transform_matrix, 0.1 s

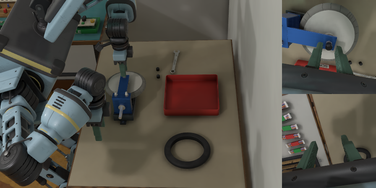R 357 -340 235, -1 0 -100, 0 100 0, 52. L 376 79 145, 0 0 -100, 0 100 0, 28. Base. Camera 679 -1379 1322, -12 74 -66, 99 9 -9
right matrix: -1.000 0.000 -0.006 0.357 0.000 1.000 0.000 -0.340 0.006 0.000 -1.000 0.235; gripper: 0.052
left matrix: -1.000 0.004 0.000 0.376 0.004 1.000 0.000 0.079 0.000 0.000 -1.000 0.145; gripper: 0.028
base: 0.000 0.000 0.000

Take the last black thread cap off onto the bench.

right matrix: -1.000 0.000 -0.005 0.357 0.000 1.000 0.000 -0.340 0.005 0.000 -1.000 0.236
left matrix: -1.000 0.004 0.000 0.375 0.004 1.000 -0.003 0.079 0.000 -0.003 -1.000 0.137
